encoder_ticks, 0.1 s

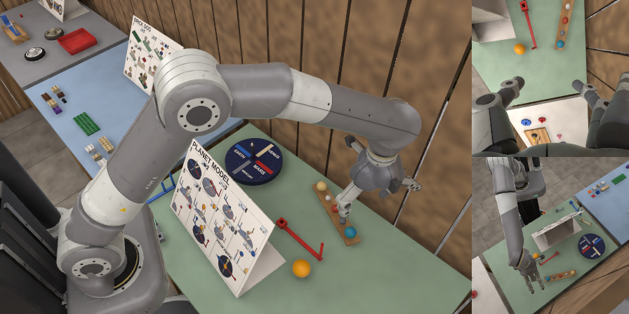R joints 4 35 0 87 -16 67 -30, 673 -34 1088, 1 4 -100, 99 11 2, 94, tips 0 -63 176, 30 125 157, 0 54 178, -30 125 157. Torso joints 861. Base. Camera 267 -456 1881, 15 65 -75, 94 -32 -9
2095,2451,2047,3032,1869,2816,1704,94,0,-63,176,30,125,157,0,54,178,-30,125,157,861,0,0,2048

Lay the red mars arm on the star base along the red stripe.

2066,2444,2058,3120,1891,2711,1749,75,0,-54,176,30,124,157,0,42,178,-30,124,157,861,0,0,2048
